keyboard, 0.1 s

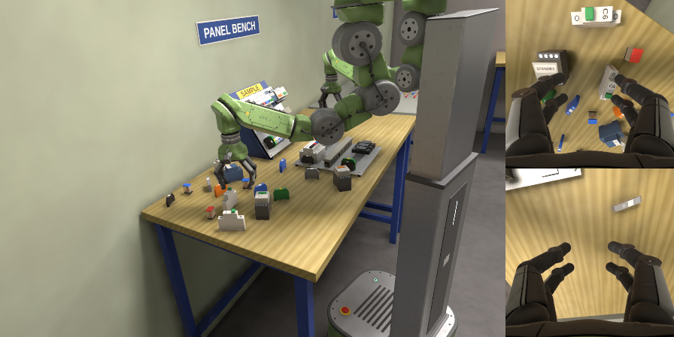R 357 484 1651, 0 100 -1, -75 0 66, 54, tips 18 -35 146, 18 35 147, -18 34 146, -18 -34 146. L -103 499 964, 1 100 1, -99 0 17, 73, tips 18 44 147, 18 -44 147, -18 -44 147, -18 44 146. Base. Camera 614, -4 42 90, 99 10 0

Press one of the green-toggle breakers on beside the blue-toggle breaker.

L> a5 f2 s20 q1
